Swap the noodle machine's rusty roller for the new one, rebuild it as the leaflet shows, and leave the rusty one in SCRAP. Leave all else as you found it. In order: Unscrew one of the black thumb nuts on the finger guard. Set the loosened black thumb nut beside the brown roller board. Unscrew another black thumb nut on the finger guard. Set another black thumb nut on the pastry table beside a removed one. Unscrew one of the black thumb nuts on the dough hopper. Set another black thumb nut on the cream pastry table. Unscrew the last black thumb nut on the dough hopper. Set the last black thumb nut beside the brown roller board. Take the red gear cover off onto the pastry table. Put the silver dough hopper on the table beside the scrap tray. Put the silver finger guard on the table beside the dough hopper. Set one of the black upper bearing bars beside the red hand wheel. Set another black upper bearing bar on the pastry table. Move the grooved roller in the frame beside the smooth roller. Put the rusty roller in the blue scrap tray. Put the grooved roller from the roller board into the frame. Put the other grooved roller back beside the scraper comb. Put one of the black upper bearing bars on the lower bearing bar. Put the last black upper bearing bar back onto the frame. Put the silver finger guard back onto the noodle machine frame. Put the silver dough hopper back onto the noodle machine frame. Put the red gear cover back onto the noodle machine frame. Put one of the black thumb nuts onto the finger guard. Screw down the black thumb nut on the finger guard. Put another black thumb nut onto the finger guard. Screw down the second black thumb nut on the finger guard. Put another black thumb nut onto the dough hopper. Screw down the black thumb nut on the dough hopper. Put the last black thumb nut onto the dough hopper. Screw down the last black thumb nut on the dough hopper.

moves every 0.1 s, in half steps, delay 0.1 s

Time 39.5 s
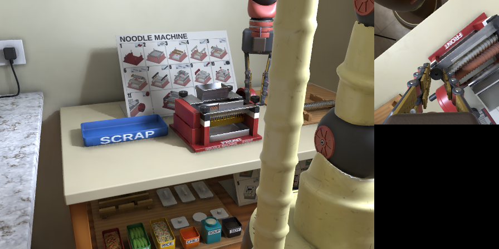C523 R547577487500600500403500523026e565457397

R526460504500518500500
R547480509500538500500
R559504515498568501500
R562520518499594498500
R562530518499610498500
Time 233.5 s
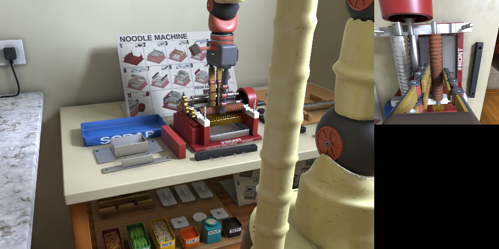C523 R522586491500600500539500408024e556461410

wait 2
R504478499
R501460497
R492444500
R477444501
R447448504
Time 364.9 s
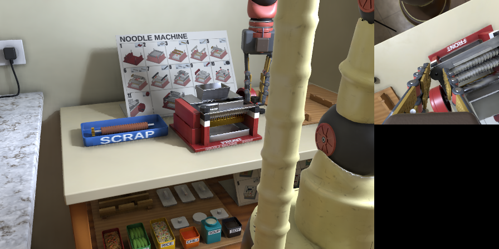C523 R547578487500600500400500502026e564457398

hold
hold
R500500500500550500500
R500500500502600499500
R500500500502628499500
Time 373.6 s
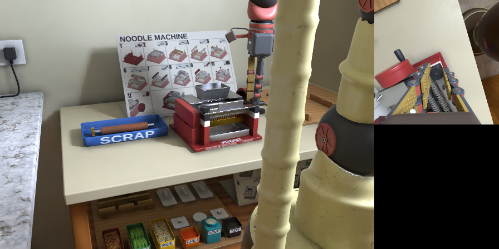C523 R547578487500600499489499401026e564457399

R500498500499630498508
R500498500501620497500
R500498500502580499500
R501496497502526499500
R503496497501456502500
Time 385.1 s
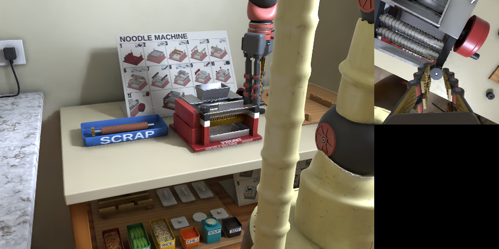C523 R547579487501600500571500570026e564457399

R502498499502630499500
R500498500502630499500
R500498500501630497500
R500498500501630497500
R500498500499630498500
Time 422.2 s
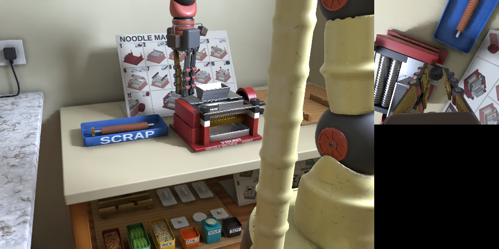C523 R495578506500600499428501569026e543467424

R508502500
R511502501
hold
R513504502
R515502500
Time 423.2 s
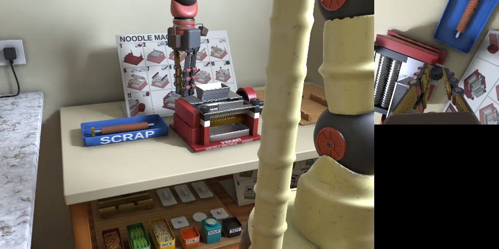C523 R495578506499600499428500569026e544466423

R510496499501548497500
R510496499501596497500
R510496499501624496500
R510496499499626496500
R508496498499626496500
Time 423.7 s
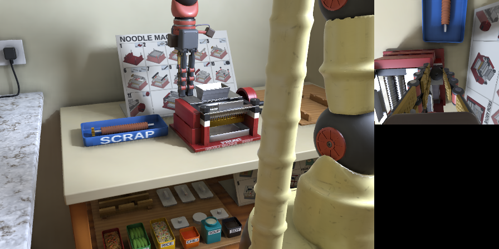C523 R496578506498600499471500596026e544466423

R508496500499626498500
R508496500499626496500
R508496500499626496500
R508496500499626498500
R508496500499628498500
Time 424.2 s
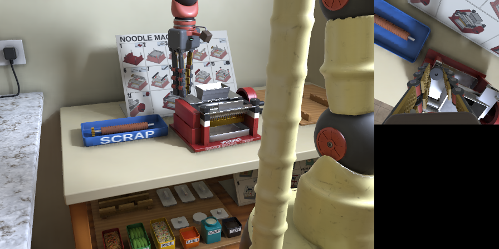C523 R496578506499600500578501563026e544466422

R508496500501628497500
R508496500501626497500
R509498501501626497500
R509498501499626496500
R509498501499626496500
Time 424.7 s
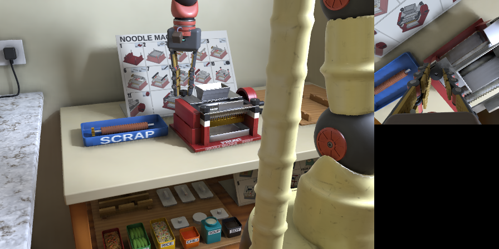C523 R496578506499600501596502470026e544466422

R509498501501626496500
R509498501501628496500
R509498501501628496500
R511498501501628496500
R511498501501626496514
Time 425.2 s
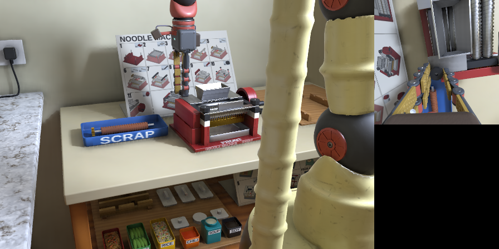C523 R495578506500600500508500400026e544466422

R511498501501626496508
R511498501501618496500
R511498501501578496500
R504498501499526498500
R499498498500460500500
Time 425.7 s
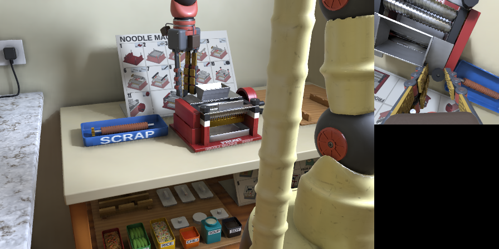C523 R497578506501600500430500429037e544466423

R501496497501408502500
R503496497501380502500
R504496499501374502500
R501498497501374502500
R502496499501372502500
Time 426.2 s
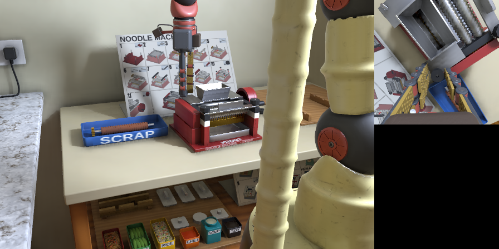C523 R496578506501600500493500400034e544466422

R502496499501374502500
R504496499498374501500
R503498497498374501500
R502496499499374503500
R502496499499374503500
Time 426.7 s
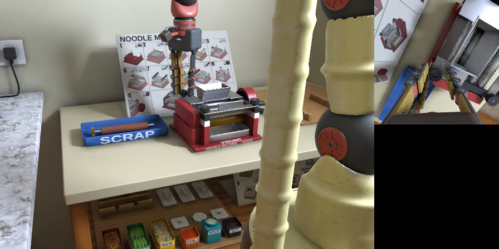C523 R496578506500600500585500448034e544466422

R504496499501374502500
R503496497500374500500
R504496499500374500500
R502496499498374501500
R502498499499374503500
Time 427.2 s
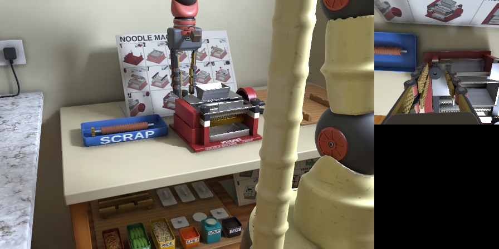C523 R496578506500600500580500560034e544466423

R502496499499374503500
R504496499501374502500
R504496499500374500500
R503496497500374500487
R501496497501374502500
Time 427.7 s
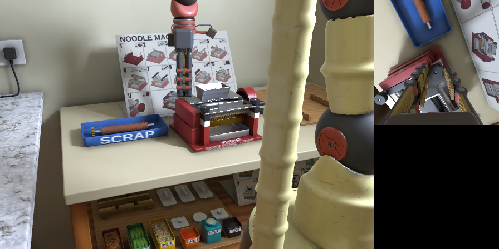C523 R496578506501600499494501600034e543466423

R502496499501382502500
R504496499500422500500
R504496499500466500500
hold
hold
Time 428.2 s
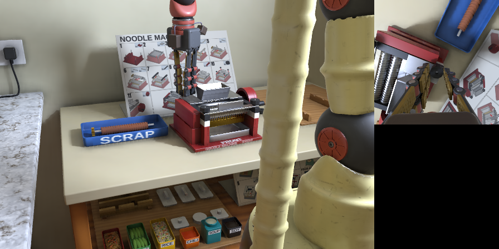C523 R496578507501600500425501566027e543466423

hold
hold
R505496494500550500500
R505496494499598498500
R505496496499626498500
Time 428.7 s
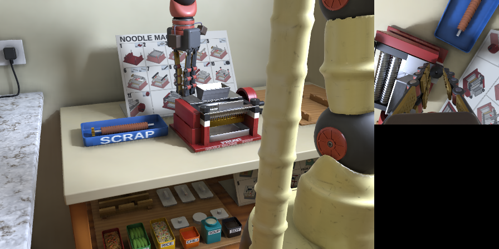C523 R496578507501600501431500573026e544466422

R505496496499628498500
R503496497500628500500
R504496499500628500500
R502496499500628500500
R503496501499626498500
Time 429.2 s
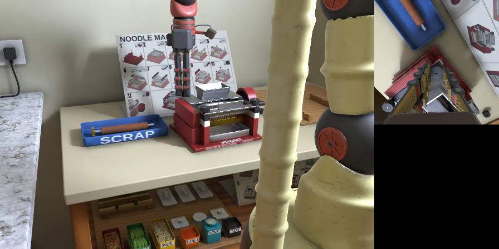C523 R496578506501600500533500594026e544466423

R503496503499626498500
R503496503502626499500
R506496505502626499500
R506496505502626499500
R508496504501626497500
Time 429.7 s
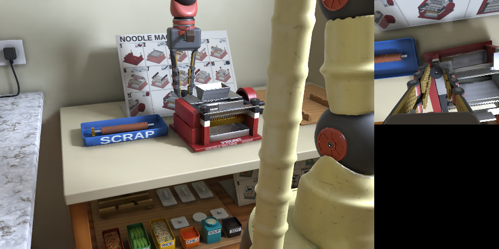C523 R496578505499600498599501515026e544466423

R508496504503628497500
R509496503503628497500
R509496503503626495500
R509496503501626496500
R511496503501626496500
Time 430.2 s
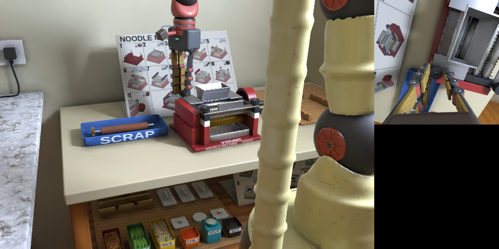C523 R495578506498600499558501419026e544466422

R511496501501626497500
R511496501501626496515
R511496501501626496508
R511496501501618496500
R508496500501578496500
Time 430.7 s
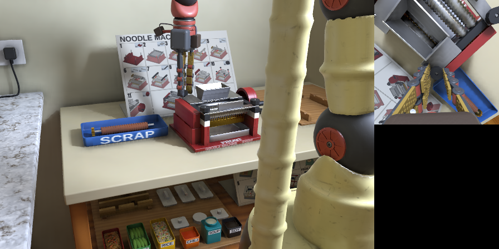C523 R495578506498600500455500411027e544466422

R502496499501526497500
R499498498500458500500
R501496497500406500500
R504496499500378500500
R502496499501372502500
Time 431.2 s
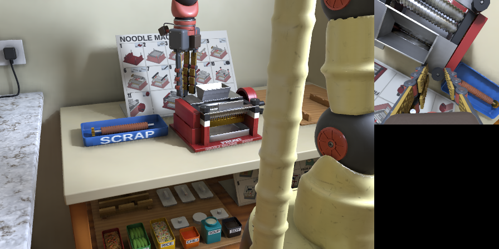C523 R496578506500600501451500413034e544466422

R502498499499374503500
R503498497499374503500
R504496499501374502500
R504496499501374502500
R502496499500374500500
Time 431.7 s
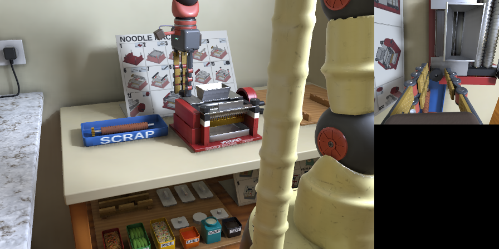C523 R496578506499600500564501423034e544466422

R501498497500374500500
R501498497500374500500
R503496497499374503500
R504496499499374503500
R504496501501374502500
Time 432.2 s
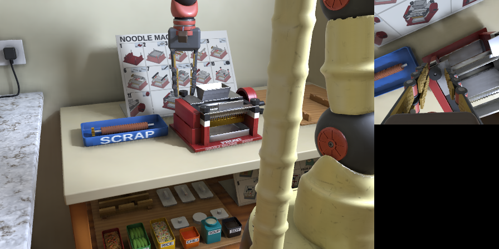C523 R496578506499600499598501521034e544466423

R504498499500374500500
R501496497500374500500
R501496497498374501500
R502496499499374503500
R504498499501374502500
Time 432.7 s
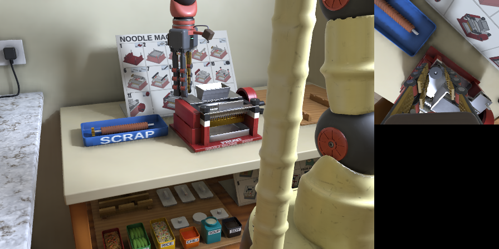C523 R496578506501600499537501593034e543467423

R504498499501374502487
R503496497501374502500
R502496499499382503500
R502496499500422500500
R502496499500468500500
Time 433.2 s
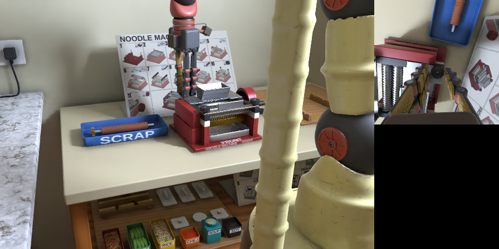C523 R496578506501600500435501576034e543466423

R503496497
hold
hold
hold
hold
R505496496500548500500
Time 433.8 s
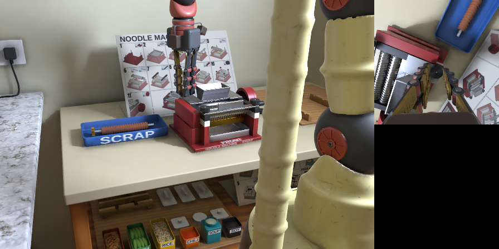C523 R496578507501600501425500566026e543466422

R505496494499598498500
R505496496499626498500
R503496497499628498500
R503496497500628500500
R504496499500628500500
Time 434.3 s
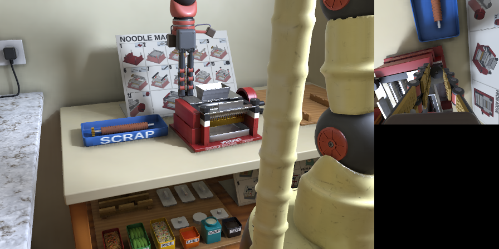C523 R496578506501600500489500599026e543466423

R503496501500626500500
R503496501499626498500
R503496503499626498500
R503496503502626499500
R506496505504626499500
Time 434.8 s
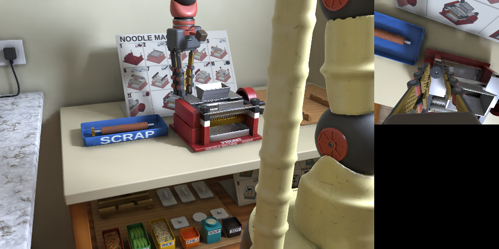C523 R496578505500600498584501555026e543467423

R506496505503626497500
R508496506501626497500
R508496506501628497500
R510498505503628497500
R510498505503626495500
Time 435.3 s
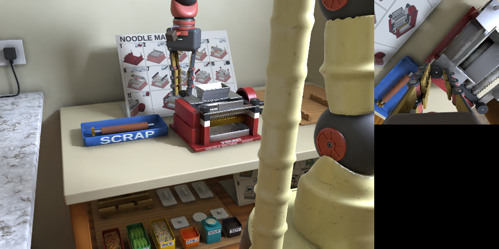C523 R495578505498600498587501451026e544466423

R512496505503626495500
R514496504501626496500
R513496502501626496500
R513496502501626496514
R515496500501626496508
